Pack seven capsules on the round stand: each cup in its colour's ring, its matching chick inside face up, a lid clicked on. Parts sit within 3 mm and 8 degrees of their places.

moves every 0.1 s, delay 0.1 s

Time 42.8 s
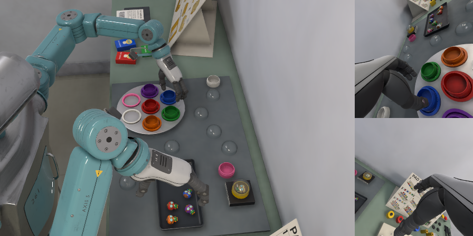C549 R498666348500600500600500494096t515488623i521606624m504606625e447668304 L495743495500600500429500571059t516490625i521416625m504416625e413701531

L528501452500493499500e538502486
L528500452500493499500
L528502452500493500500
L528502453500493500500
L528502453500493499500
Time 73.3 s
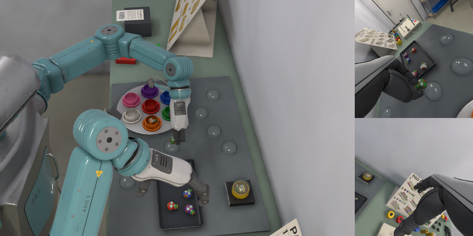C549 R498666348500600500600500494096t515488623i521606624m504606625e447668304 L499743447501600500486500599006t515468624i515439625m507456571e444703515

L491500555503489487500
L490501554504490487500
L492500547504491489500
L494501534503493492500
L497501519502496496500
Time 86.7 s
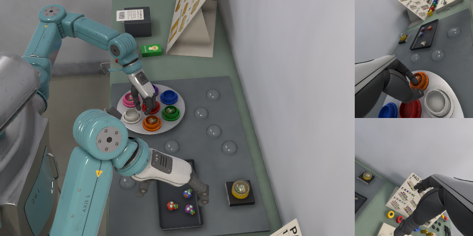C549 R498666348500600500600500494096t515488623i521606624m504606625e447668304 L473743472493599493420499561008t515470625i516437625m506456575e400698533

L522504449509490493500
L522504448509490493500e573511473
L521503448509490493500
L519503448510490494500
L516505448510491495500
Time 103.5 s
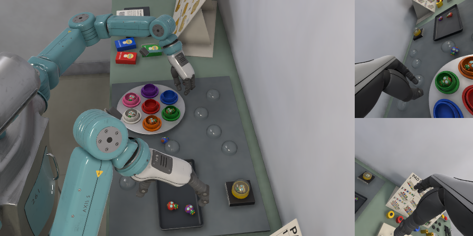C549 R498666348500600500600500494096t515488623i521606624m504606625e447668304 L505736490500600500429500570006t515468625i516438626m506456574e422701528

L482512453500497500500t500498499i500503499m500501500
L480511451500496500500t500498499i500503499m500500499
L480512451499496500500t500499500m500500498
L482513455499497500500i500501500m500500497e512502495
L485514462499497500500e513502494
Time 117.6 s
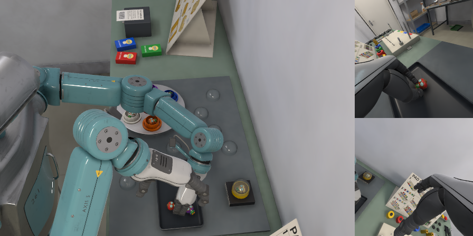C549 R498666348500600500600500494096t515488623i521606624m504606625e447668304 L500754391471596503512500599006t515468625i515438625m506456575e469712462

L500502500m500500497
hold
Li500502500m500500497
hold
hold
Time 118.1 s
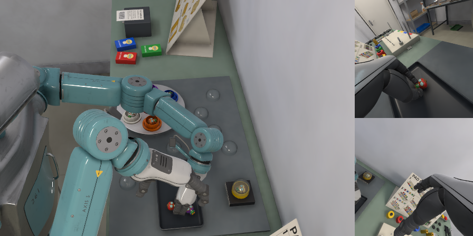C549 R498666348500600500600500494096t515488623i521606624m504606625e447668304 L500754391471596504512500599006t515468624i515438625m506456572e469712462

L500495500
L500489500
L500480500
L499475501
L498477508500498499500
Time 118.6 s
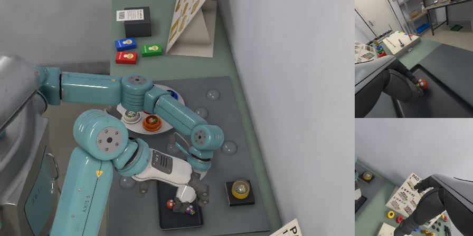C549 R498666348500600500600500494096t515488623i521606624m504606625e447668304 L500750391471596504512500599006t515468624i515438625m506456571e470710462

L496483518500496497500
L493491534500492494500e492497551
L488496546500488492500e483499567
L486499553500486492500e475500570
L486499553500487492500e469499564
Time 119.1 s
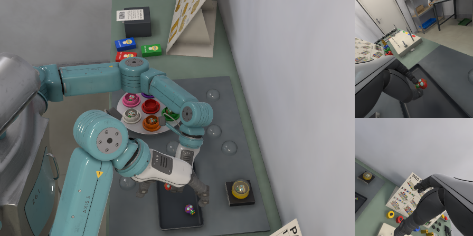C549 R498666348500600500600500494096t515488623i521606624m504606625e447668304 L497742404479598501501499600006t515468624i515438625m506456571e466707482

L486500553501487491500e464498559
L486500553501487491500e460496554
L486500553502487492500
L486500553503486492500
L486500552503486492500
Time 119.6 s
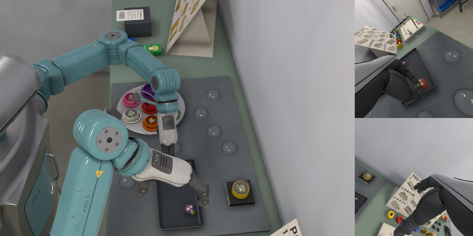C549 R498666348500600500600500494096t515488623i521606624m504606625e447668304 L490742432496600499476500597006t515468624i515438625m506456571e447706513

L486500552503487492500
L487500553504487492500
L487500553505486492500
L487500552505486492500
L487500552505486493500
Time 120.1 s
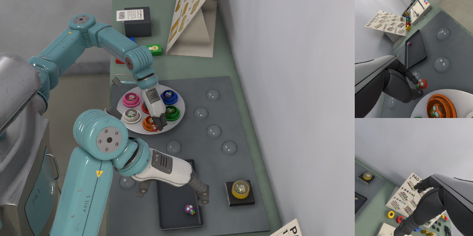C549 R498666348500600500600500494096t515488623i521606624m504606625e447668304 L484742460511599506452500588006t515468624i515438625m506456571e419702529

L487500551506487493500
L488501548506487493500
L490502538505490495500
L493503525503494497500e477497499
L497503512502497499500
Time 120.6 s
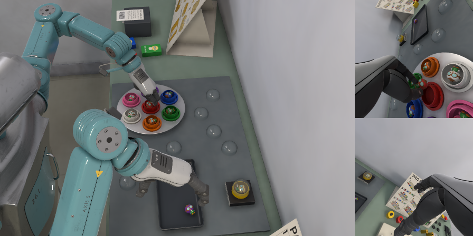C549 R498666348500600500600500494096t515488623i521606624m504606625e447668304 L478742486521596519433500574006t515468624i515438625m506456571e392696533

L500501504
hold
hold
L500505499
L499510499499500500500
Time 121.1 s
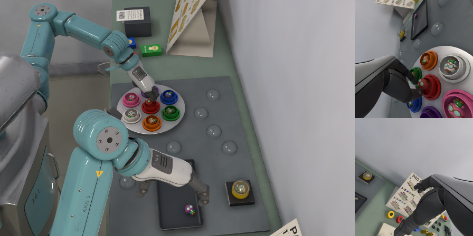C549 R498666348500600500600500494096t515488623i521606624m504606625e447668304 L477743489521595521431499573006t515468624i515438625m506456571e390696533

L500511499
L500507500
L500503500t500499500i500501500
Lt500501500i500499500
Lt500502500i500498500
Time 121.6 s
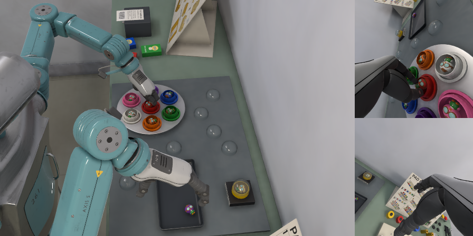C549 R498666348500600500600500494096t515488623i521606624m504606625e447668304 L477747488521596520431500573006t515468624i515438625m506456571e390696533

hold
Lm500500501
Lt500501500m500500502
L501500500
L501500501t500498500i500502500m500501503
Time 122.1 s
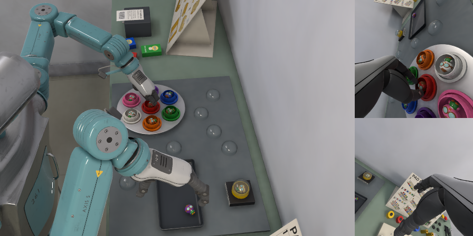C549 R498666348500600500600500494096t515488623i521606624m504606625e447668304 L477747488521596520431500573009t515470624i515436625m506456572e390696533

L502500502t500496500i500504500
L502500502t500496500i500505500m500500501
L503500502t500496500i500505500
L503501503t500496500i500504500
hold
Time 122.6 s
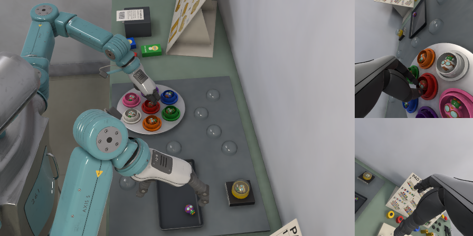C549 R498666348500600500600500494096t515488623i521606624m504606625e447668304 L478747489521596520431500572003t515466624i516441625m506457574e390696533

L500502500t500499499i500503499
L499502499t500499499i500503499m500500498
L498502498t500501500i500501500m500500501
L497501497t500499500i500501500m500500499
Lm500500498
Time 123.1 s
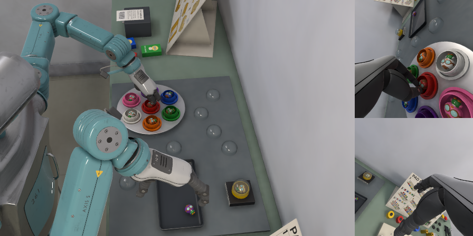C549 R498666348500600500600500494096t515488623i521606624m504606625e447668304 L478748489521596520431500573000t515463623i516445625m506456573e390696533

L499498499
L500496500m500500498
L501493499500499500500t500502500i500498500m500501500
L501492497500498500500t500505501i499494501m500500502
L504493489499495500500t500507501i499491501
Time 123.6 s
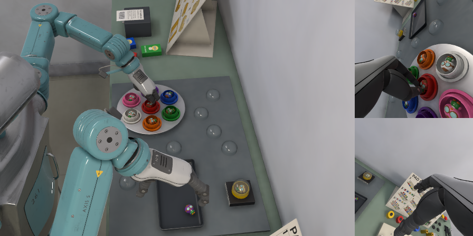C549 R498666348500600500600500494096t515488623i521606624m504606625e447668304 L478746489521596520431500572000t515463623i516446625m506456571e390696533

L507494480499492501500m500500502
L511496469499487501500
L514499460498483501500
L516501455497481502500
L516501454497480502500
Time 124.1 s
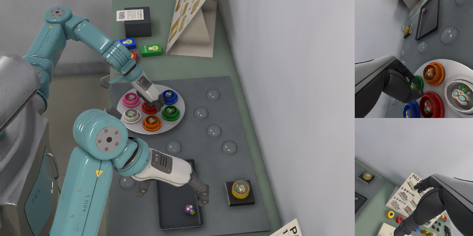C549 R498666348500600500600500494096t515488623i521606624m504606625e447668304 L482744476516596522419500558008t515470624i515437626m506457574e405699533

L516501453497480501500
L516501453497480501500e567511468
L516501454496480501500
L515501454497480500500
L515502453497481500500
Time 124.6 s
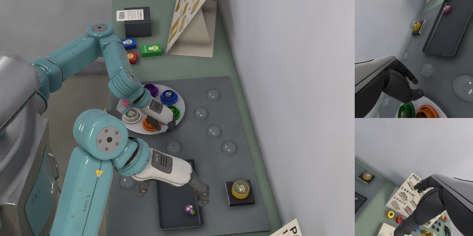C549 R498666348500600500600500494096t515488623i521606624m504606625e447668304 L490744452505598520403500526008t515470624i515437626m506457574e440706518

L515502453497481500500
L515502453497481500500e539497446
L515502454497481500500e533484445
L515501454496480500500e526476446
L514501454496480499500e520473445
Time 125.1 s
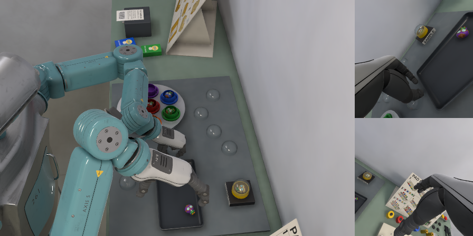C549 R498666348500600500600500494096t515488623i521606624m504606625e447668304 L498746427498599516400500490008t515470624i515437626m506457574e463706490

L514501454497481499500e515472443
L515502454497481499500e509473443
L515501454497481498500e504482441
L515500455497481498500e500494441
L513501460497483498500e497503446
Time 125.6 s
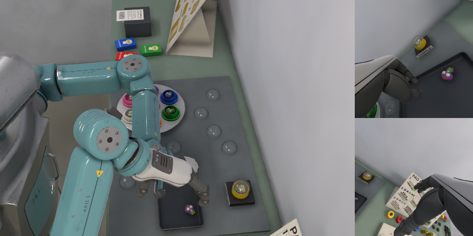C549 R498666348500600500600500494096t515488623i521606624m504606625e447668304 L505746405495599510409500459008t515470624i515437626m506457574e470693459

L512502465497485498500
L508501475498489499500
L505501485499493499500
L503501494
hold
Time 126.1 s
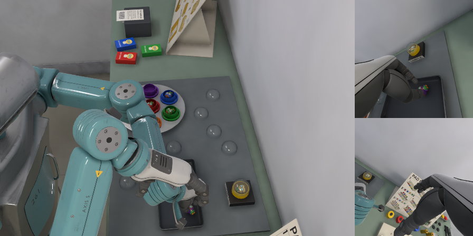C549 R498666348500600500600500494096t515488623i521606624m504606625e447668304 L511747387495600504424499435008t515470624i515437626m506457574e467695436

L500500500
hold
L500501500
L500508500
L500515501
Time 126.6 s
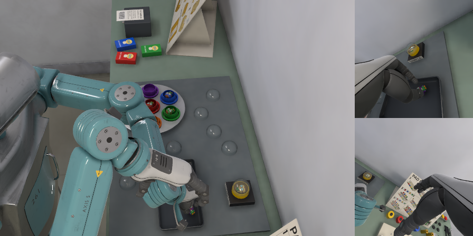C549 R498666348500600500600500494096t515488623i521606624m504606625e447668304 L511747386496600504424500435008t515470624i515437626m506457574e467695436

L500517500
L500515500
L500508500
hold
hold
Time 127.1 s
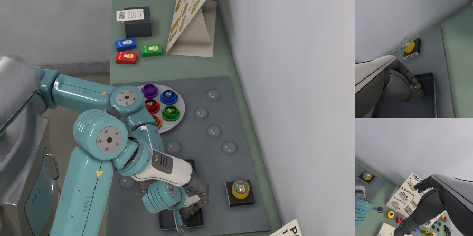C549 R498666348500600500600500494096t515488623i521606624m504606625e447668304 L511754386496600504424500435008t515470624i515437626m506457574e467699436

L500501500t500497500i500504500
Lt500495500i500506500
Lt500495500i501507500
Lt500497499i501504498
Lm500500498
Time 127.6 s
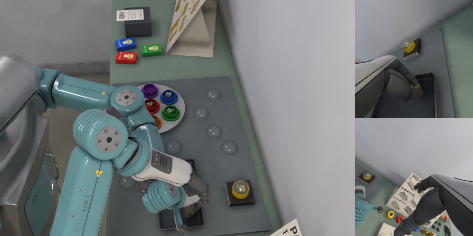C549 R498666348500600500600500494096t515488623i521606624m504606625e447668304 L511754386496600504424500435005t515468625i515439627m506457574e467699436

hold
Lm500500497
hold
hold
L500496500501500500500
L500492500
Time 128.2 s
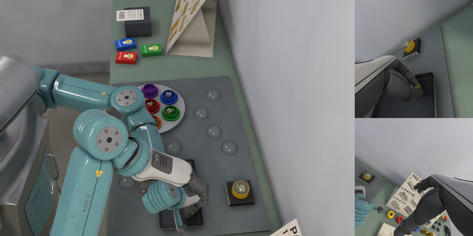C549 R498666348500600500600500494096t515488623i521606624m504606625e447668304 L511754386496600504424500435006t515469624i516440625m506457571e467699436

L500486500
L500481501
L497479509499501499500e503485514
L494480518498502498500e505482529
L491480533496504497500e506477548
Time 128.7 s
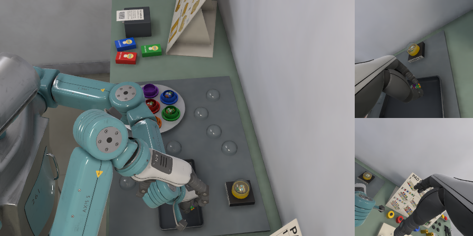C549 R498666348500600500600500494096t515488623i521606624m504606625e447668304 L510746387497600505424500436006t515469624i516440625m506457571e468695438

L487482546495505496500e504479564
L484488554494506496500e498480571
L483495555494506496500e491483571
L483498555494506497500e485490568
L483500555494505497500e479499570
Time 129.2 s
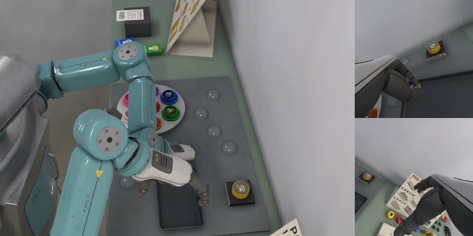C549 R498666348500600500600500494096t515488623i521606624m504606625e447668304 L504739410505600495418501443006t515469624i516440625m506457571e468684470

L484500555494505497500e472504570
L484500555494506497500e465511567
L484500555494506497500e456518568
L484501555494506496500e447517562
L484500555494506496500
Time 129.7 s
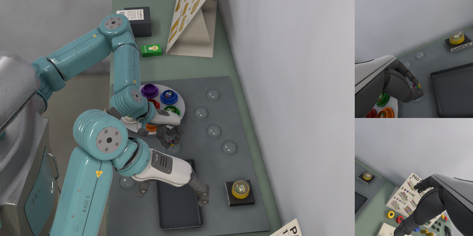C549 R498666348500600500600500494096t515488623i521606624m504606625e447668304 L496739436509598484413500451006t515469624i516440625m506457571e451688506

L484499555494505497500
L484501556493505498500
L484502556493506498500
L484503556493506497500
L484504556493505497500
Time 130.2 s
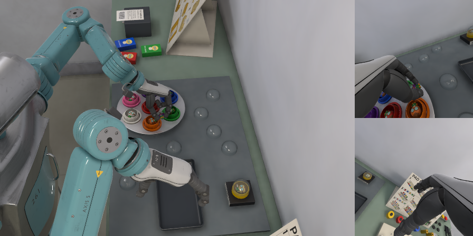C549 R498666348500600500600500494096t515488623i521606624m504606625e447668304 L487739467512594469407500462006t515469624i516440625m506457571e413698531

L484505556493505498500e431516501
L484505556494506498500e441515495
L485506555494506498500e455513492
L485506551494506498500e465510492
L488505540495504498500
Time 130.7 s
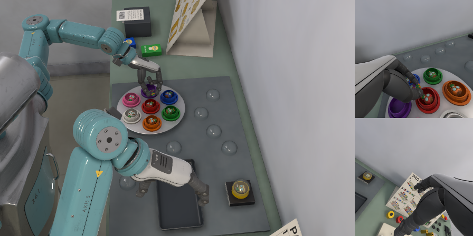C549 R498666348500600500600500494096t515488623i521606624m504606625e447668304 L479741493513589457404500471006t515469624i516440625m506457571e379706531

L492503526497503499500
L496502512499502500500
L499501504
hold
hold
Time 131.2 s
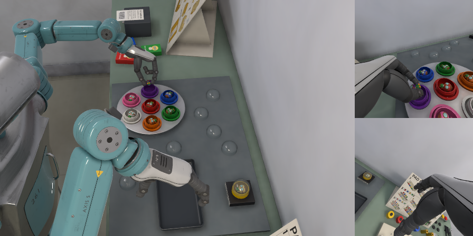C549 R498666348500600500600500494096t515488623i521606624m504606625e447668304 L475743508513586451403501476006t515469624i516440625m506457571e373708530

L500507499500500501500
L501513498499500501500
L501512499
L500508500t501497499i500502500
Lt500499500i500501500
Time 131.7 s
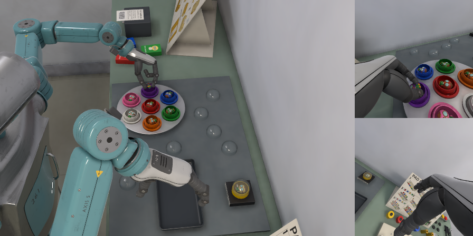C549 R498666348500600500600500494096t515488623i521606624m504606625e447668304 L475746507512586450403499476006t515469624i516440625m506457571e373708530

L500501500t500501500i500499500
Lt500502500
Lt500502500i500498500
Lt500502500i500498500
hold
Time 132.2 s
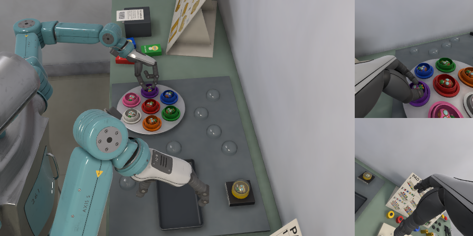C549 R498666348500600500600500494096t515488623i521606624m504606625e447668304 L475747507512586450403499476007t515470624i516439625m506457571e373708530

Lt500502500
hold
Lt500502500
L500500499t500498500i499502500m500500504
L500500498t501496500i500504500
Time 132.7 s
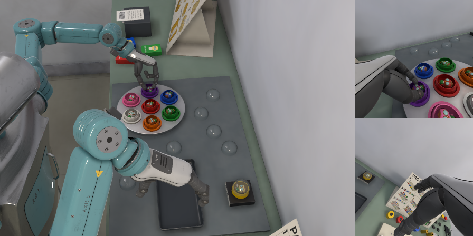C549 R498666348500600500600500494096t515488623i521606624m504606625e447668304 L475747507512586450403499476009t515471624i516437625m506457571e373708530

L501500497t500496500
L501500496t500496500i500504500
L501500496t500496500i500504500
L500501497t500496500i500503500
L500502499t500500499i500501500
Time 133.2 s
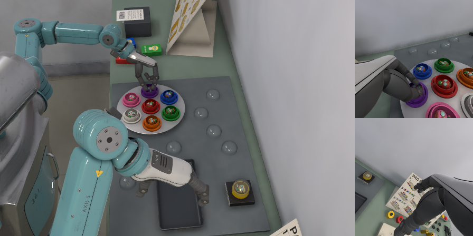C549 R498666348500600500600500494096t515488623i521606624m504606625e447668304 L475747506512586450403499476001t515466624i516443625m507457575e374708530

L500503501t500499499i500502499m500500498
L500502503t500499500m500500497
L499501504
L499500503i500501500m500500498
L499498501i500500501m500500498
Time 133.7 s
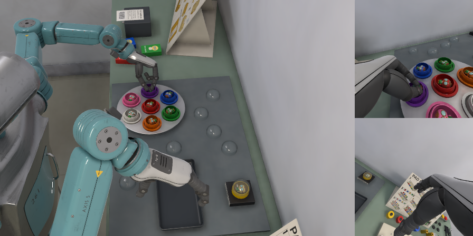C549 R498666348500600500600500494096t515488623i521606624m504606625e447668304 L475748507512586450403499476000t516463624i516446624m507457572e373708530

L500495500
L500493499503500501500t500501500i500499500m499500500
L501492499507500501500t500502500i500497500m500500503
L501493498512500503500t499503500i499495500m500500502e507498502
L501494498516500504500m500500502
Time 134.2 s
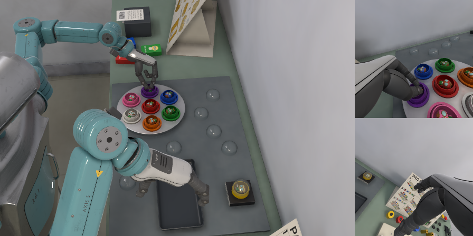C549 R498666348500600500600500494096t515488623i521606624m504606625e447668304 L475746507511588454403500476000t516464624i516445625m506457571e374707530

L501495497519500504500m500500502
L501495497519500505500
L501496497519500505500
L501496497518500504500
L501497497514501504500
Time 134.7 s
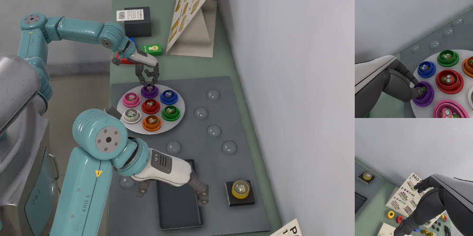C549 R498666348500600500600500494096t515488623i521606624m504606625e447668304 L475743507503599485403500476002t515466624i516441625m506456575e381704532

L500498498509501503500
L500500499505500501500
L500500500
hold
hold
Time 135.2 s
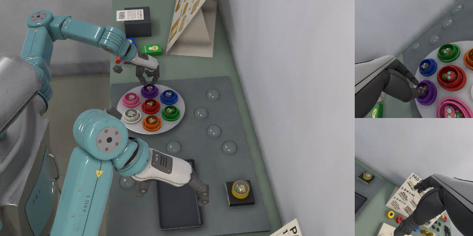C549 R498666348500600500600500494096t515488623i521606624m504606625e447668304 L475743506500600500403500476002t515466624i516441625m506456575e386702533

L500504503t500499500i500501500
L500509505t500498500i500502500m500500498
L500511504t501500500i500501500m500500499
L500511501t500498500i500502500m500500499
L500508500t500499500i500501500m500500501
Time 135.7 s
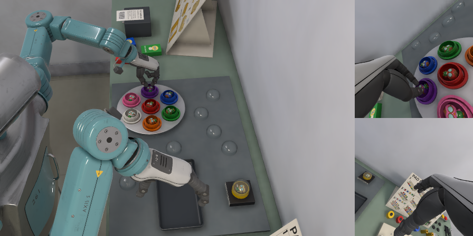C549 R498666348500600500600500494096t515488623i521606624m504606625e447668304 L475746508500600500403500476000t515465624i516442625m506456573e385702533

L499505500i500502500m499500500
Li500499500m500500501
Li500499500
L499501501
L498501501t500500501
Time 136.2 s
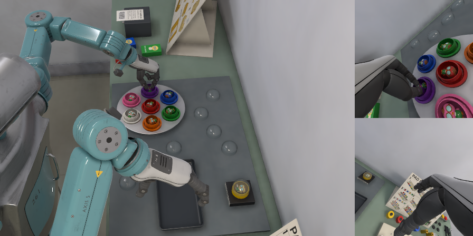C549 R498666348500600500600500494096t515488623i521606624m504606625e447668304 L475748508500600500403500476000t515464624i516443625m506456574e384702533

L499499500i500498501
L500498500
L500494500
L500489500i500501500
L500484500
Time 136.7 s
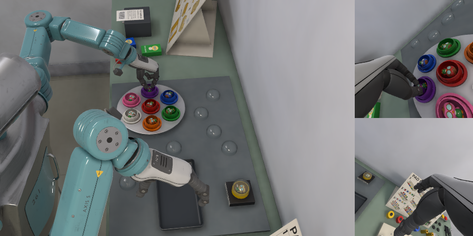C549 R498666348500600500600500494096t515488623i521606624m504606625e447668304 L475747508500600500403500476000t515464625i516441626m506456574e384702533

L500483500
L500488500
hold
hold
hold
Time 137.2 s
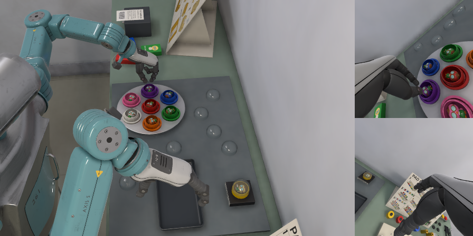C549 R498666348500600500600500494096t515488623i521606624m504606625e447668304 L475740508500600500403500476000t515464625i516442626m506456574e385702533

L497501497499504500500
L493502494499509500500e491506499
L489503492500513500500
L488503491500516500500
L487505490500517500500
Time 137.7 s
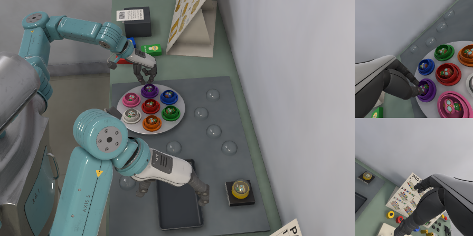C549 R498665348500600500600500494096t515488623i521606624m504606625e447668304 L472741506500600499401500488000t515464625i516443626m506456574e381703532

L488505490500517500500
L487505490500517500500
L486504490500517500500
L487504490500516500500
L488504490500516501500
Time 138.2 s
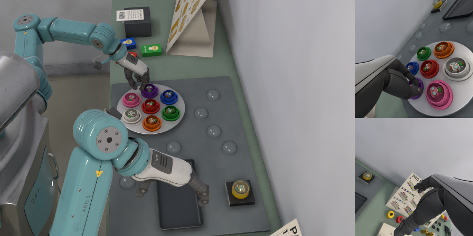C549 R498666348500600500600500494096t515488623i521606624m504606625e447668304 L465743501500600500402500519000t515464625i516443626m506456574e374704530

L489504491499514501500e493505498
L491504494499511500500
L495506496500507500500
L498508499
L499508500
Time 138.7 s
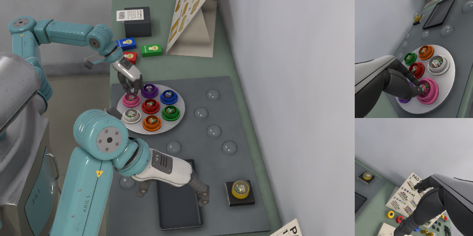C549 R498666348500600500600500494096t515488623i521606624m504606625e447668304 L460746497500600500408500540000t515464625i516443626m506456574e371706529

L500505500
L500502500t500500499
L499502501
L498502501
hold
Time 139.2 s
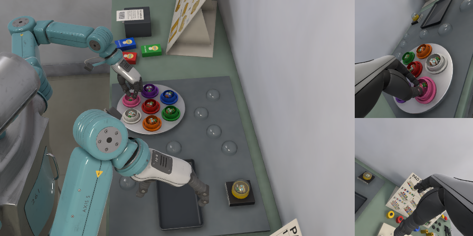C549 R498666348500600500600500494096t515488623i521606624m504606625e447668304 L460748497500600500409500540000t515464624i516443626m506456574e370705529

L499500501i499499499
L500498501
L500494500
L500489499
L500485500i500501500
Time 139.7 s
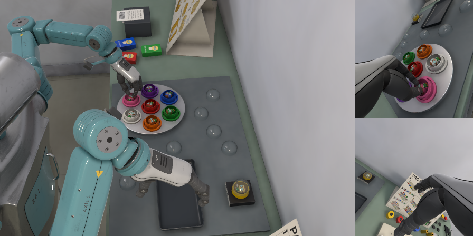C549 R498666348500600500600500494096t515488623i521606624m504606625e447668304 L459746497500600500408500540000t515464624i516442625m506456574e370705529

L500483500
L500488500
hold
Li500499500
hold
L502501499
